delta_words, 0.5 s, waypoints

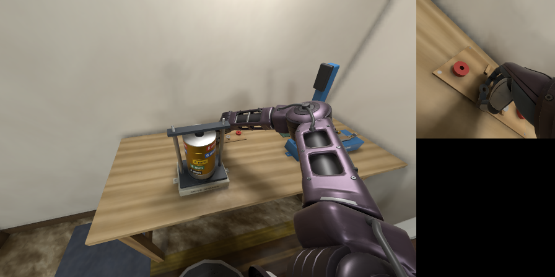R 45 491 540, 0 100 0, -22 0 98, 10, tips 14 23 90, 15 55 91, 5 37 58, -8 33 52, -17 33 47. Base. Head -20 42. Camera 502, 0 67 74, 100 0 0

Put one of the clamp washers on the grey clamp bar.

R up 10 tipaway 0 close 10t500504499i501495499m500500496r500500497l500500497 B500500500
